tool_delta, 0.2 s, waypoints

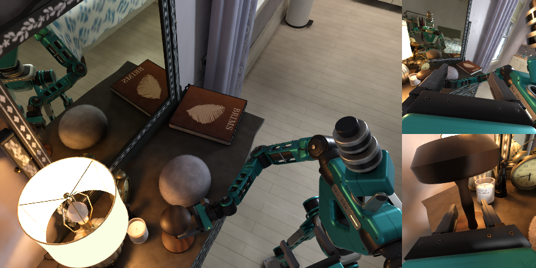R -79 1240 484, -91 17 -37, -38 0 93, 55. L 273 885 318, -36 7 93, 93 -2 37, 94. Camera 1326, 0 80 60, 100 -1 0

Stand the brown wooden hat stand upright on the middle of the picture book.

R502500513500500500496 L500500500
